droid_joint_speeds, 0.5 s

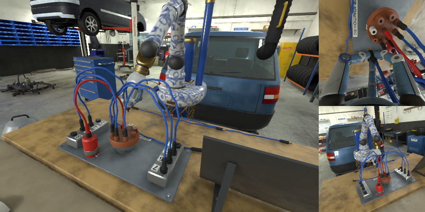R joints -18 26 -19 110 -15 28 35, 566 -44 181, 31 -25 -92, 87 -32 38, 12, tips 0 -13 144, 11 9 144, -12 9 145. Torso joints 584. Base. Camera 1044 318 432, -84 -37 -39, -42 91 3

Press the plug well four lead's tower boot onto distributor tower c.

[-0.37, 0.19, -0.15, -0.26, 0.01, 0.00, 0.59, 1.00, 0.000, -0.002, 0.002, 0.000, 0.000, 0.000, 0.000, 0.000, 0.000, 0.000, 0.000, 0.000, 0.000]
